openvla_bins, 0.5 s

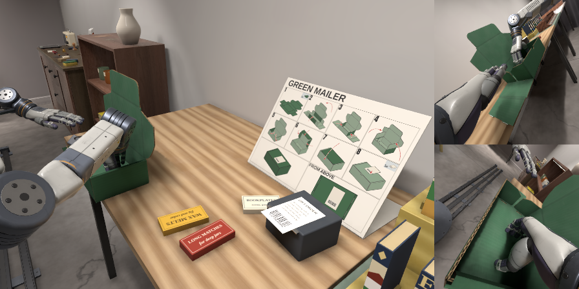R -310 92 895, 1 89 45, -53 -37 76, 70, tips 15 4 124, 21 90 125, 4 89 125, -13 90 122, -27 89 109. L -542 -18 1038, 46 84 29, -86 33 39, 30, tips 56 -104 75, 27 -144 97, 5 -153 101, -18 -145 97, -39 -121 87. Base. Camera 1293, 0 -90 -44

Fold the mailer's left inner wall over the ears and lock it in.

128 128 128 128 128 128 185 128 128 128 128 127 129 128 128 128 128 128 128 128 128 128 58 178 140 128 127 122 79 128 128 128 128 128 128 128 128 128 128 128 128 128 128 128 128 128 128
